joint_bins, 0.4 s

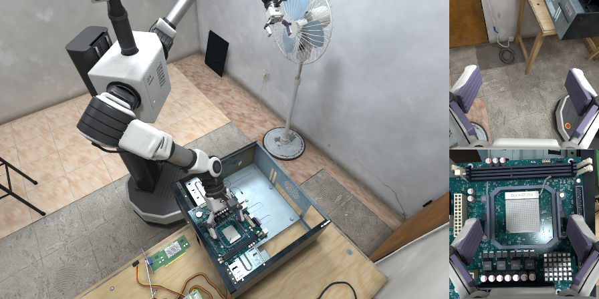R joints 146 41 117 61 49 115, 535 -533 967, 38 -52 -76, -70 -70 12, 96. L joints 146 35 77 35 -66 82, 639 351 1180, 35 -80 -49, -89 -45 10, 96. Torso joints 643. Camera 576 -819 1745, -11 61 -78, 99 17 0

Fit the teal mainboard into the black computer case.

128 128 128 128 128 127 186 128 128 128 128 128 128 255 128
